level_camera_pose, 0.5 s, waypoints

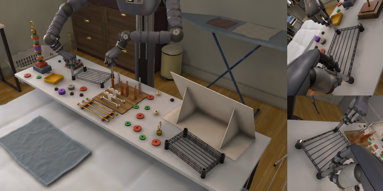R -471 884 1620, -1 100 1, 100 1 -3, 9, tips 15 35 124, 23 58 125, 6 60 125, -10 40 62, -21 39 56. L -207 884 1644, 1 100 0, 95 0 30, 8, tips 17 -36 123, 23 -58 124, 6 -59 124, -10 -40 62, -21 -40 56. Base. Camera 982, 0 57 82, 100 0 0
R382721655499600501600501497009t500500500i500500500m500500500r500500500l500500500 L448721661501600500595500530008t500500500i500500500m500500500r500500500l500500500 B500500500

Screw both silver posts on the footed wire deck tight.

R383721655500600500568500427000t501505498i499498499m499499499r500501496l500501496 L449721661500600500588500453000t500477491i498510496m500513495r500499494l500499496
